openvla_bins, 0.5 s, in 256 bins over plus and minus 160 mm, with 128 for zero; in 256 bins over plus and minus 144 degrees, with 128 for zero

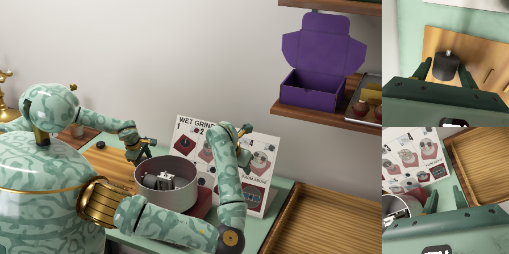R 159 130 1495, 35 49 80, 81 28 -52, 36. L -190 149 1977, 27 65 71, -40 75 -53, 65. Base. Camera 1133, -2 -87 -49

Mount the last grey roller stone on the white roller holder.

128 128 128 128 128 128 83 127 125 126 128 128 128 103 128 128 128
